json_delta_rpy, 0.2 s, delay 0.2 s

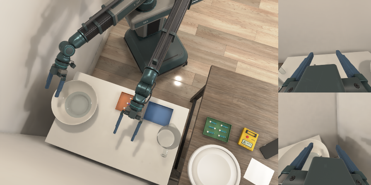R 331 -845 149, 52 -71 -47, -86 -42 -30, 80. L 705 -598 183, 61 -72 -33, -75 -66 8, 80. Camera 785 -556 1203, -23 11 -97, 43 90 0

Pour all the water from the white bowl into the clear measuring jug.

{"left": {"position": {"x": -35.7, "y": -34.6, "z": -5.5}, "rotation": {"roll": -0.5, "pitch": 3.4, "yaw": -4.1}}}
